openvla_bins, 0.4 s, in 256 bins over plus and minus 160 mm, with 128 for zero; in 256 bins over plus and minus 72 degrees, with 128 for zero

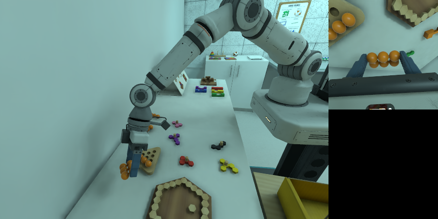R -104 178 474, -19 98 10, 37 16 -92, 70. Camera 476, -5 -87 -49

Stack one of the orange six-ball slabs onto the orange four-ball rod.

134 117 146 116 198 138 140
